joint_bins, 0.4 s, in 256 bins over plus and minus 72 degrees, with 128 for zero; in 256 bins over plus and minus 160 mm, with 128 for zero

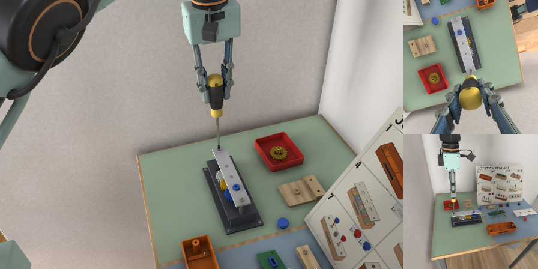R joints -14 41 39 66 -25 81 -40, 511 346 245, 1 1 -100, -100 0 -1, 31. Torso joints 320. Base. Camera 362 -263 652, 14 76 -64, 97 -24 -7

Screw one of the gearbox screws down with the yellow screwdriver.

119 125 110 128 140 126 204 46 128 128 128 128
